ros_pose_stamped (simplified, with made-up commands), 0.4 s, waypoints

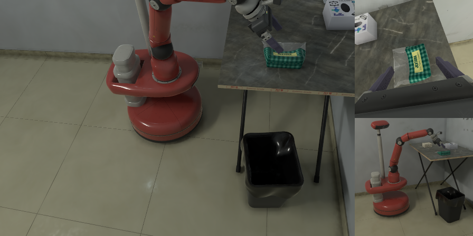R 589 -260 845, 65 2 -76, 3 -100 0, 110. Camera 496 -1104 1487, -22 57 -79, 97 21 -12
pose: {position: {x: 0.5889, y: -0.2599, z: 0.8447}, orientation: {x: -0.939, y: -0.013, z: -0.344, w: 0.006}}
gripper: {position: 0.1100}

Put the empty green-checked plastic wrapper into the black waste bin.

pose: {position: {x: 0.6088, y: -0.2594, z: 0.7678}, orientation: {x: -0.939, y: -0.013, z: -0.344, w: 0.006}}
